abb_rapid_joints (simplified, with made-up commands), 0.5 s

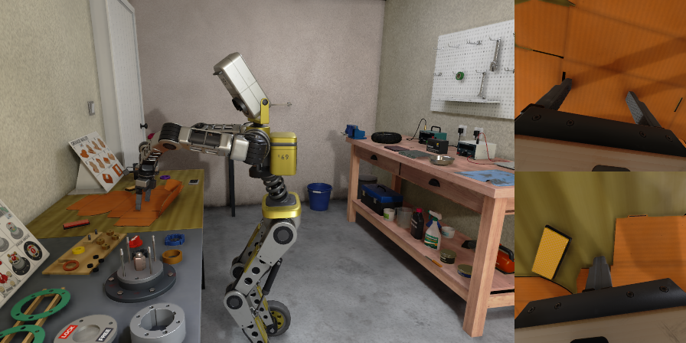R joints 92 13 -119 38 -70 75 -79, 612 -200 13, 2 -7 -100, -98 -20 0, 0. L joints 103 7 -127 70 -74 57 -122, 552 45 16, 19 0 -98, 1 -100 0, 99. Torso joints 383. Base. Camera -22 1437 514, 4 -97 -24, -100 -4 -1
T_ROB_R: MoveAbsJ [92.1,12.6,-119.3,38.0,-69.7,75.2,-78.7], v10, fine, tool0;
T_ROB_R: g_MoveTo 0.0;
T_ROB_L: MoveAbsJ [102.9,6.8,-126.7,70.2,-73.7,56.9,-121.8], v10, fine, tool0;
T_ROB_L: g_MoveTo 99.3;
Set_torso [383.2];
Set_base [0.0,0.0,0.0];

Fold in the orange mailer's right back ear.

T_ROB_R: MoveAbsJ [97.8,20.3,-123.5,60.6,-79.3,60.0,-63.4], v200, fine, tool0;
T_ROB_L: MoveAbsJ [100.5,5.8,-127.7,68.5,-74.1,56.4,-122.2], v30, fine, tool0;
T_ROB_L: g_MoveTo 100.0;
Set_torso [381.7];
Set_base [0.0,-0.1,0.0];
